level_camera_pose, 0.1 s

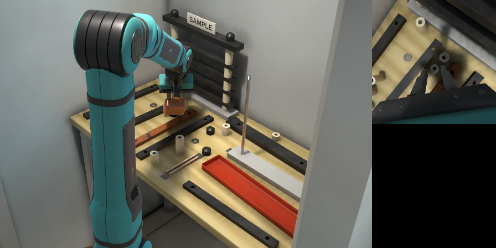R -31 890 1413, -2 93 36, 100 0 5, 34. Camera 945, 0 57 82, 100 0 0
R492722603498593536600500505034

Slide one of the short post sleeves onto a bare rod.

R492724603498593536600500505034
